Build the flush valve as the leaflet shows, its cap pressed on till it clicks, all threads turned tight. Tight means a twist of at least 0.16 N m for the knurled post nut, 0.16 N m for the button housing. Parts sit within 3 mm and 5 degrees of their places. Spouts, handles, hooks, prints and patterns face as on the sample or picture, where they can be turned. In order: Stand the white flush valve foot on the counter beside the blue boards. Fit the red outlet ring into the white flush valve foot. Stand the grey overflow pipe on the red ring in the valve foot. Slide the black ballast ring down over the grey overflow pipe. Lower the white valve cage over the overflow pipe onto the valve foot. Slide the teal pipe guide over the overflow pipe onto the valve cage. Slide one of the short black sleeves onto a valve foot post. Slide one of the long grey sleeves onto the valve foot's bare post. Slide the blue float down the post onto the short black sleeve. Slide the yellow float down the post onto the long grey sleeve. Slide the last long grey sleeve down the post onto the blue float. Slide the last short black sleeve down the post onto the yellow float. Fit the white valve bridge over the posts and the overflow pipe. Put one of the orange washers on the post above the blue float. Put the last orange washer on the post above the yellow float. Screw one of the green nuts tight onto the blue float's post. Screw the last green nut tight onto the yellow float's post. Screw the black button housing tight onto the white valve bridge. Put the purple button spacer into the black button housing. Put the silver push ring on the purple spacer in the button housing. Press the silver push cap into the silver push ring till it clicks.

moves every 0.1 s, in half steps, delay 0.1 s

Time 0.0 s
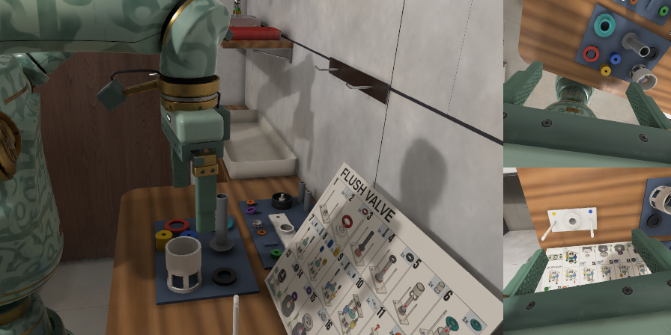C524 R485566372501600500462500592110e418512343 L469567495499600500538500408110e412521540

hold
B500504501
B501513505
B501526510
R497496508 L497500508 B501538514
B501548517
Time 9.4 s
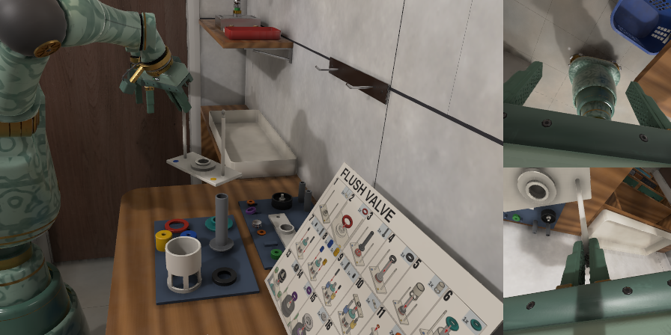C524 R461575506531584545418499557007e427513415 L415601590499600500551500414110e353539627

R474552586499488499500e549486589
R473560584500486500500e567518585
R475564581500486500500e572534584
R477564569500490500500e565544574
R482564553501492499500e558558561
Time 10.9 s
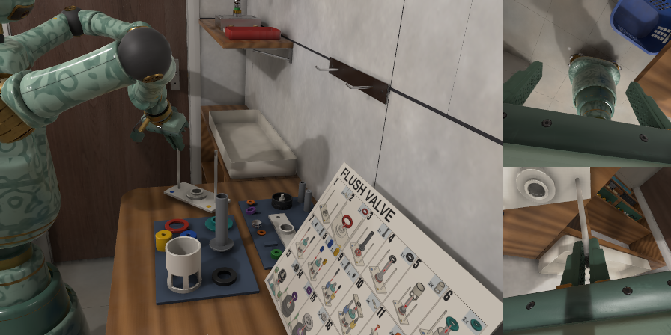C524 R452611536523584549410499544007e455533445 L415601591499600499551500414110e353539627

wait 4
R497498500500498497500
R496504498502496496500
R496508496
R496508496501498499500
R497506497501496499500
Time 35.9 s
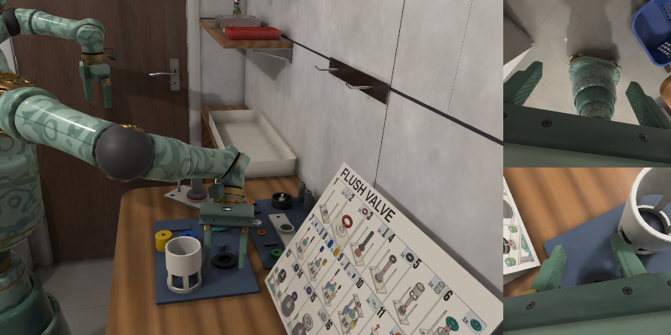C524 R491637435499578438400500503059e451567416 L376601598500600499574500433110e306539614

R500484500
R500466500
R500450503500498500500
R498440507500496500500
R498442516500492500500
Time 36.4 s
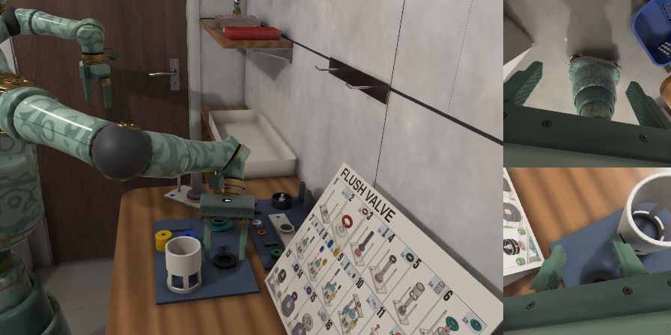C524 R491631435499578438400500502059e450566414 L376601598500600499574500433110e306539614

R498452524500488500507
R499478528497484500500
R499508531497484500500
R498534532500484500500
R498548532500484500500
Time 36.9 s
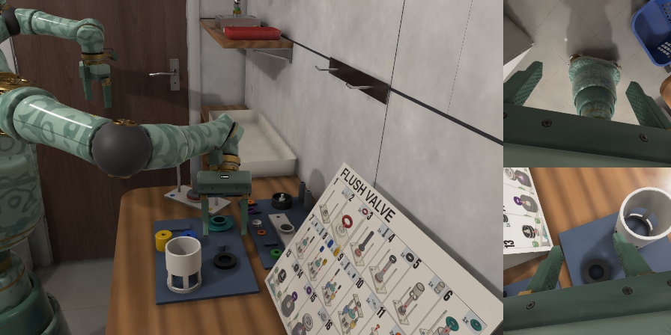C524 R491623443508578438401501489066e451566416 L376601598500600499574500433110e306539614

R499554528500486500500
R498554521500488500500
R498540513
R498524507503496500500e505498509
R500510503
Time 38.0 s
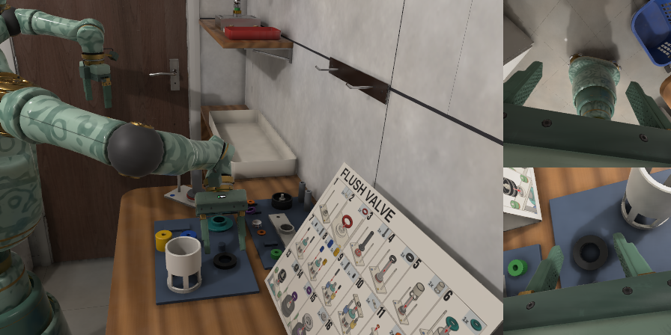C524 R491638449514578440402501478066e454568421 L376601598500600499574500433110e306539614

R499522499
R497528500
R499522501
R500512500500500500478
hold
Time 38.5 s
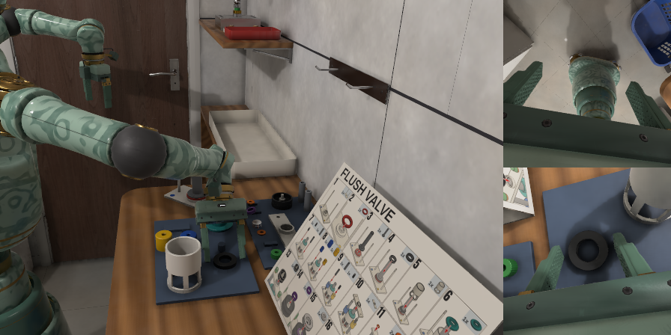C524 R491643449514578439402501478066e455570423 L376601598500600499574500433110e306539614

hold
hold
hold
R500492500
R499482501500498500490
R497472506500494500500
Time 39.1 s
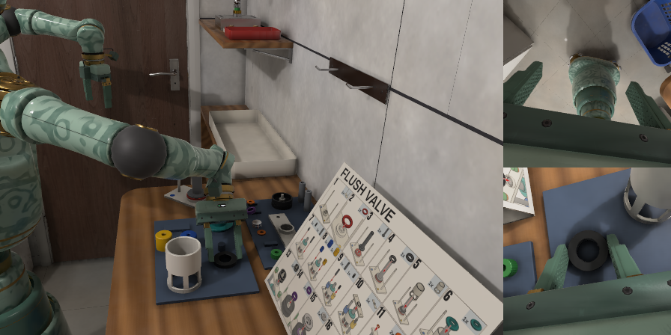C524 R491642449515578440403501477051e455569422 L376601598500600499574500433110e306539614

R494464514500486500500
R491456534499470499500
R487452553499452499500
R484452568499440501500
R481450573499436501500
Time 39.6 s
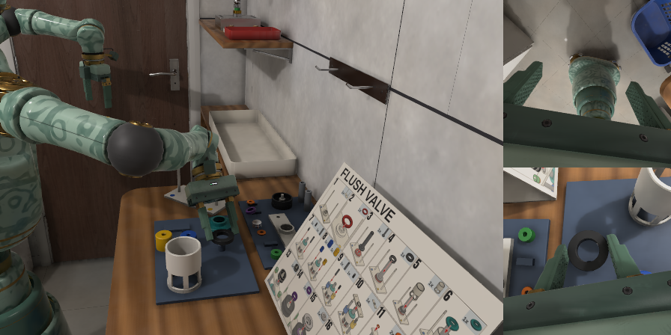C524 R488630460535578448416501445051e454567421 L376601598499600499574500433110e306539614

R481448576500434500500
R480448577500432500500
R478448582500432500500
R477448583500432500500
R475450581501432501500
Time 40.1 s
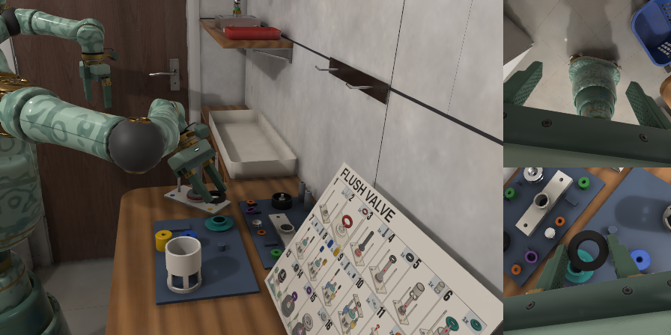C524 R483617480558578475460500408051e455566422 L376601598499600499574500433110e306539614

R474452580501432501500
R473452581500432500500
R471456583500432500500
R471464583501432501500
R470472581503432500500e501490501
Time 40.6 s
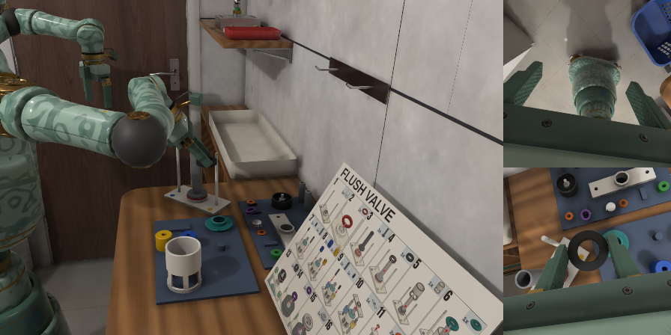C524 R476605502561578514523500403051e456565423 L376601598500600499574500433110e306539614

R468486580503430500500
R467498578501432501500
R472512566501444501500
R478520549501458501500
R485520531501472501500
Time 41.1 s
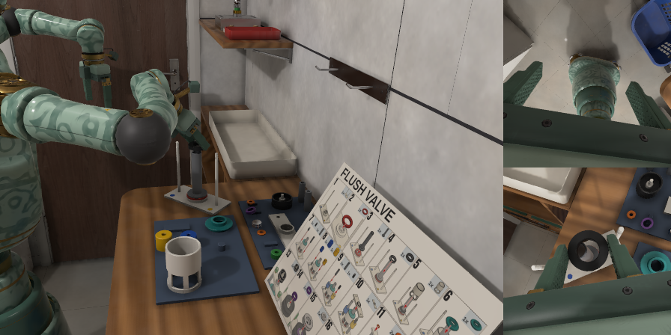C524 R468604522543577546573500432051e457564426 L376601598500600499574500433110e306539614

R493514515501484501500
R497508506
R499502501
hold
hold
hold
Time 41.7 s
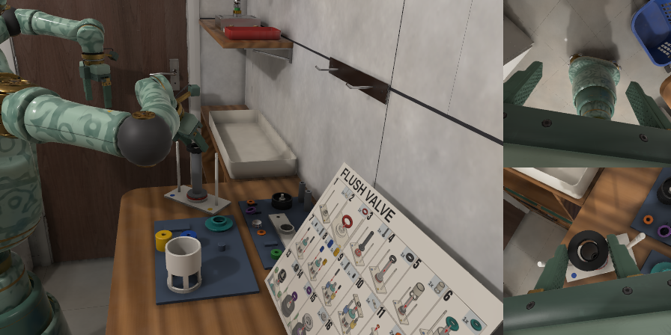C524 R466606526538577551580501440051e457565427 L376601598500600499574500433110e306539614

R500502500
R500506500
R500508500
R500508500
R499508499
R499506499
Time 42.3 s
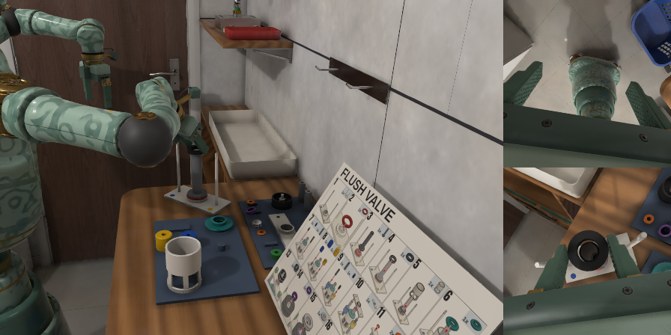C524 R467608526538577551580501440051e457566427 L376601598500600499574500433110e306539614

R499506499
R500506500
R500504500
hold
R499500499
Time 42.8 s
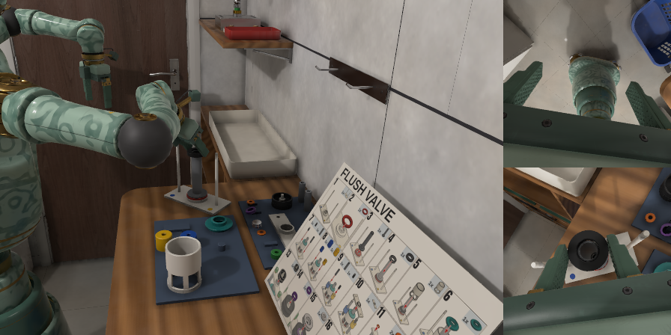C524 R467610526538577551580501440051e457566427 L376601598500600499574500433110e306539614

hold
hold
R500506500
R500518500
R499538499
R499552499
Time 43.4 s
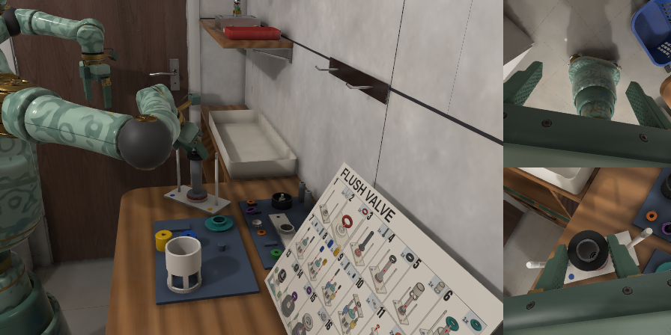C524 R467613526538577551580501440051e457567427 L376601598500600499574500433110e306539614

R499558499
R499560499
R500560500
R500560500
R499554499
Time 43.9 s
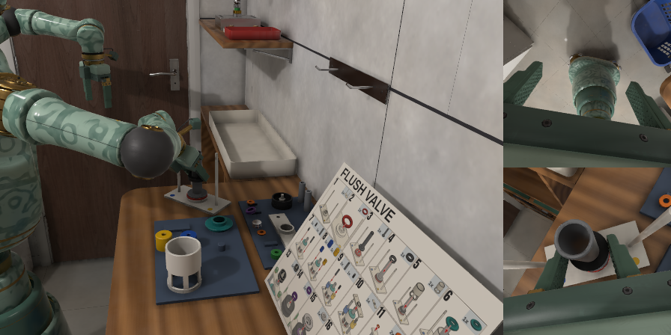C524 R467629526538578551580501440051e457572428 L376601598500600499574500433110e306539614

R499544499
R499528499e503502509
R499514499e503498506
R499504499
hold
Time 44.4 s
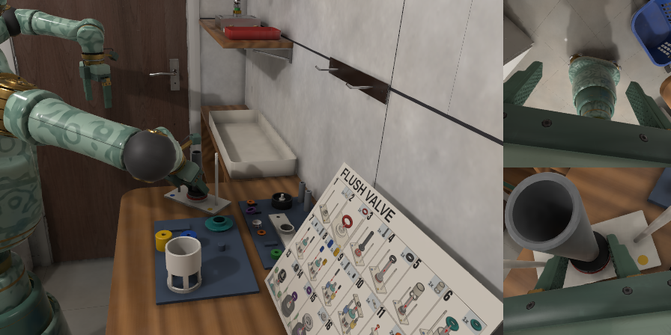C524 R467638526538577551580501440051e458575430 L376601598500600499574500433110e306539614

hold
R500500500500500500510
R500500500500500500508
hold
hold
R499492499
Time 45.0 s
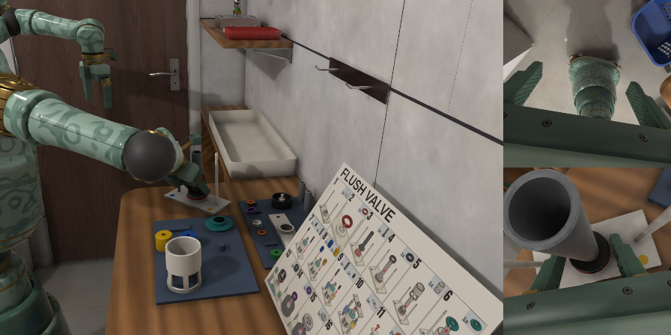C524 R467639526538577551580501440059e458575430 L376601598500600499574500433110e306539614

R500480500
R500464500
R499450499
R499440499
R500434500
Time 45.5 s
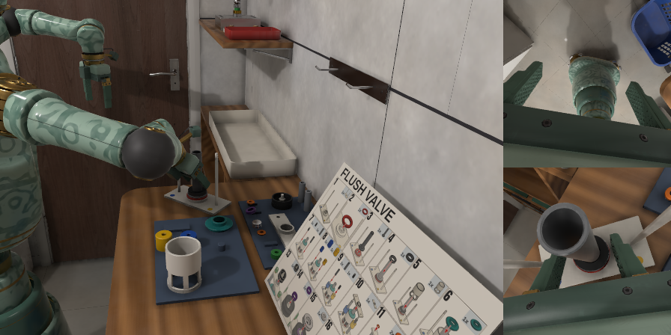C524 R467630526538577551580501440059e457571428 L376601598500600499574500433110e306539614

R499432501
R500430500
R500434494500502500500
R500440486497504500500
R502450468493508504500
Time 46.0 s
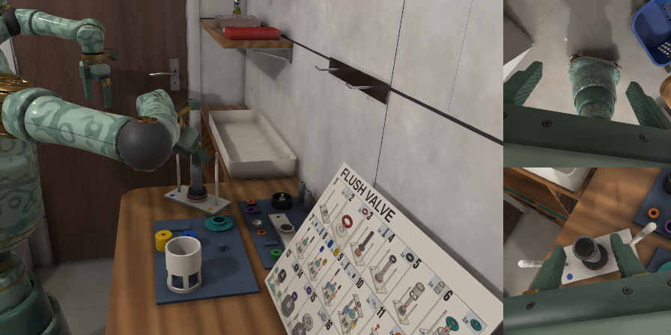C524 R467612525538578550579501439059e457566426 L376601598500600499574500433110e306539614

R506466442491516508500
R506482420488522511500
R507496405486526514500
R505504401484528515525
R507510400485528517500
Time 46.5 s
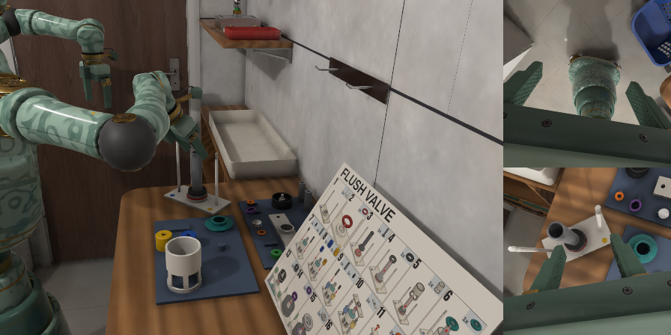C524 R468605508538584537569501428059e451563416 L376601598500600499574500433110e306539614

R507514400487528515500
R505518398488528517500
R505520398487528518500
R505520398488530520500e450500456
R505522401490530518500
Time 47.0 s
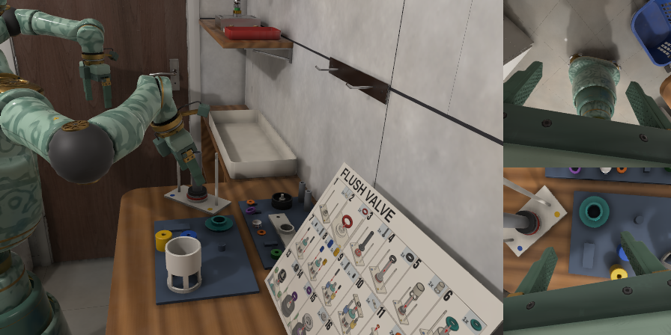C524 R469610479530594516546501411084e435562398 L376601598500600499574500433110e306539614

R504522402491528520500
R502520401491528520500
R502518401494528520500
R502518401494528520500e453498473
R502518404495528521500e461500479
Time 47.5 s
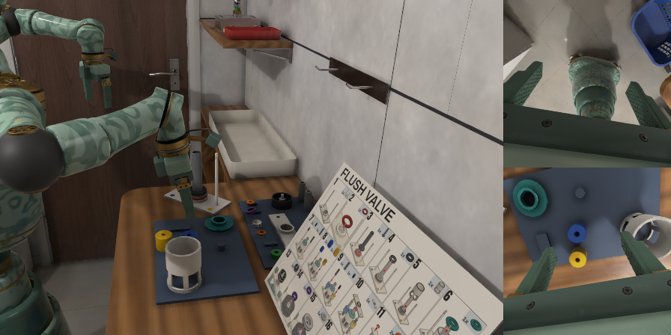C524 R470615452515599504520501402084e421561389 L376601598500600499574500433110e306539614

R502516415495524518500
R500514431497520514500
R501510452498514510500
R501506472500508506500
R500504486
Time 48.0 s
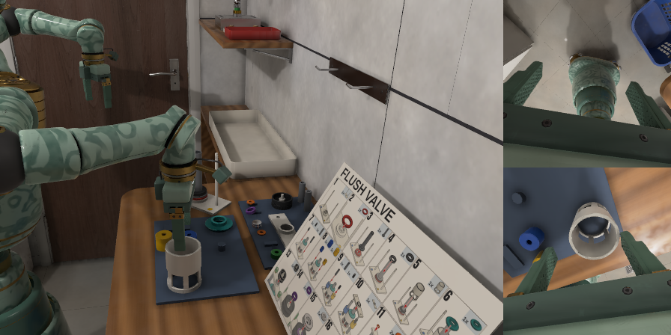C524 R471619434502600501502501400084e415560386 L376601598500600499574500433110e306539614

R500500494499502501500
hold
hold
hold
R499508501
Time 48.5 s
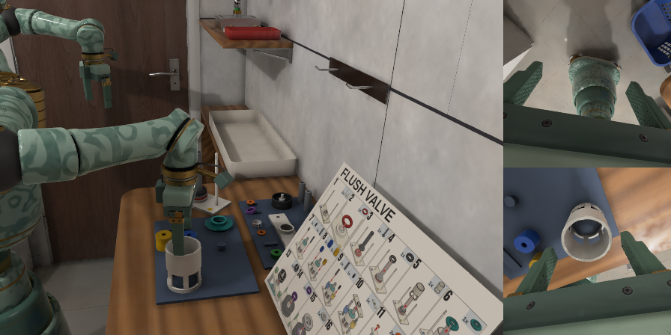C524 R471619432500600500500500400084e415559386 L376601598500600499574500433110e306539614

R499516501
R500526500
R500532500e500516500
R499526501
R500514500
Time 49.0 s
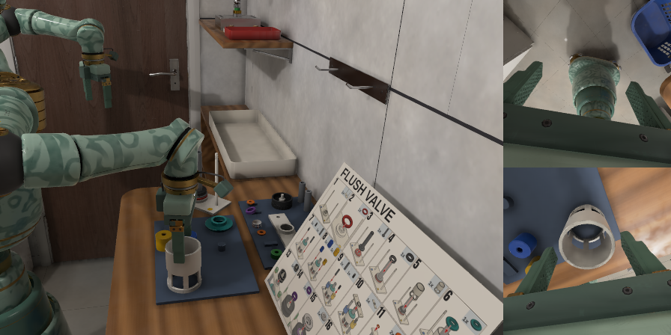C524 R471626432500600500500500400084e415562386 L376601598500600499574500433110e306539614

R499506499
hold
hold
R500498500500500500481
hold
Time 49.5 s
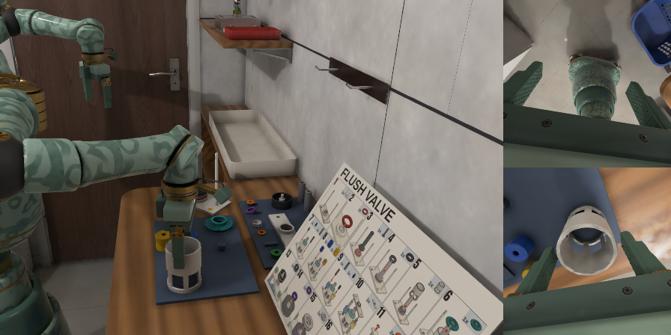C524 R471627432500600500500500400081e415562386 L376601598500600499574500433110e306539614

hold
hold
R500498500500500500495
R500492500
R499484501
R497476508
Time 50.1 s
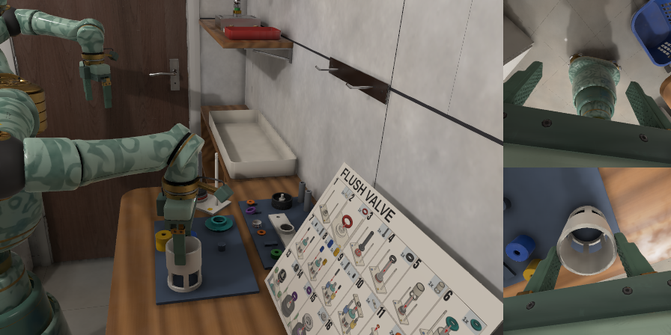C524 R471626432500600500500500400069e416562386 L376601598500600499574500433110e306539614

R498468521500502500500
R496462545500504500500
R496460568500506500500
R495456585500508500500
R495456593500508500500
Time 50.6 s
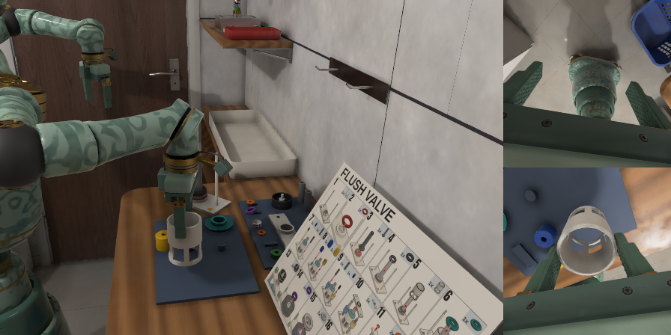C524 R470615447500600500496500400068e424558391 L376601598500600499574500433110e306539614

R493454597500508500500
R492454596501508499500
R493454595501510499500
R495454596501510501500
R495456596501508501500
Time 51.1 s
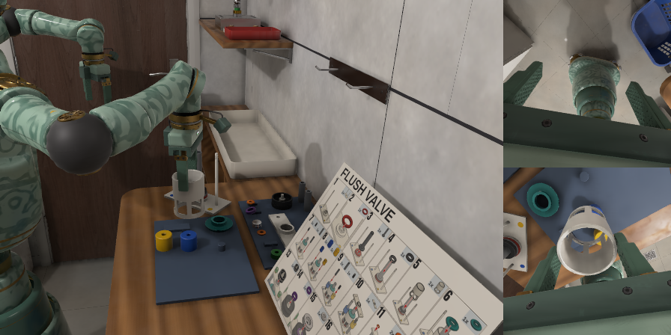C524 R468604470501600500488500401068e439559402 L376601598500600499574500433110e306539614

R493456597500508500500
R492458596500510500500e563514598
R493460595501510499500
R493462595501510499500
R492470596500510500500e532470591
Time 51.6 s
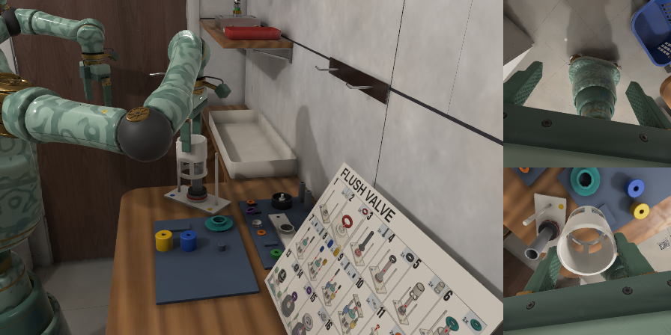C524 R467593497500600500480500402068e457563427 L376601598500600499574500433110e306539614

R493478597500508500500e523466588
R495488593501508499500e516480584
R495506576501508499500
R496522556501506499500
R496544537503504500500
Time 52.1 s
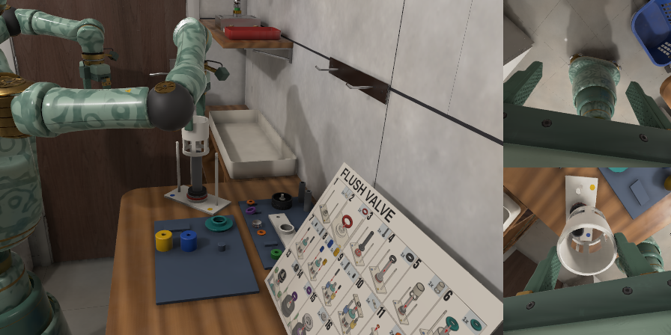C524 R466590521500600500473500404068e463558451 L376601598500600499574500433110e306539614

R500558520
R500564506
R500562500
R499560499
R499558499
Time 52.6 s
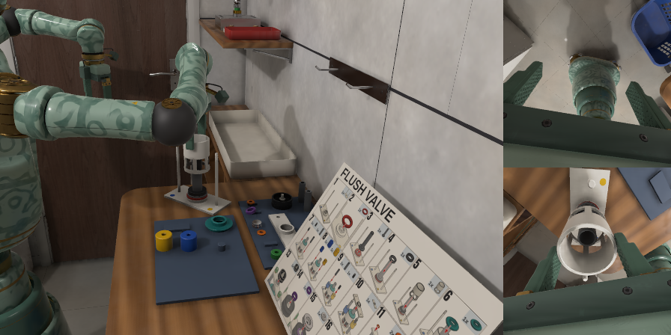C524 R465606525500600501472501404068e464567454 L376601598500600499574500433110e306539614

R499552499
R500542497
R500526497
R499514499
hold
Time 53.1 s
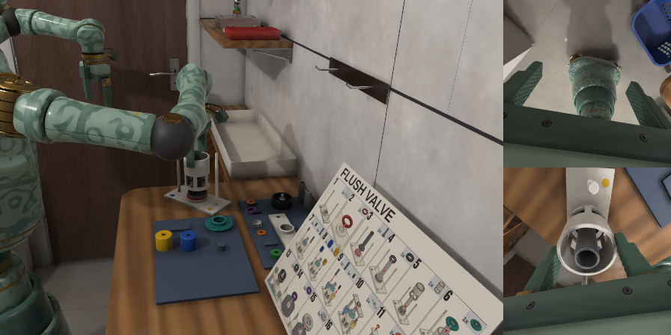C524 R466617525500600501472501404068e463574453 L376601598500600499574500433110e306539614

R500500500
hold
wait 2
R497504500
R497508500
R499510499
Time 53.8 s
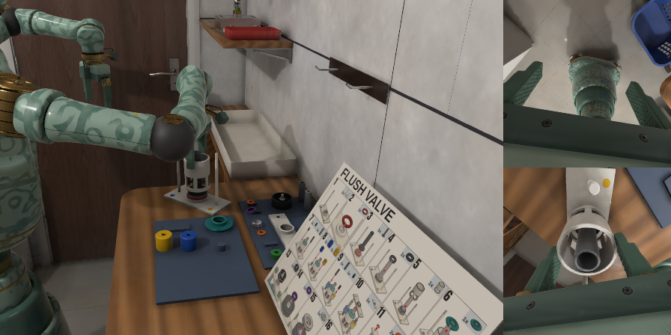C524 R465619525500600501472501404068e463575453 L376601598500600499574500433110e306539614

R499508499
R499508499
R500508500
R500510500
R500510500
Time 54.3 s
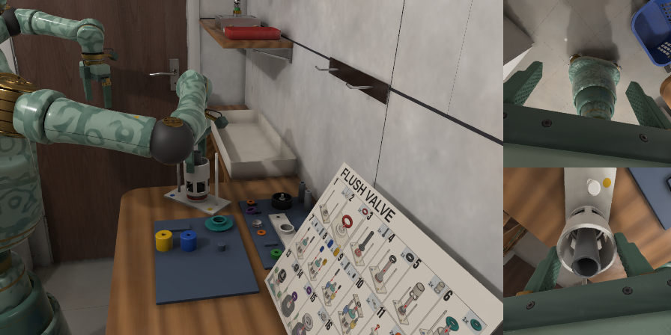C524 R465621525500600501472501404068e463576453 L376601598500600499574500433110e306539614

R499508499
R499508499
R499508499
R500508500
R500508500
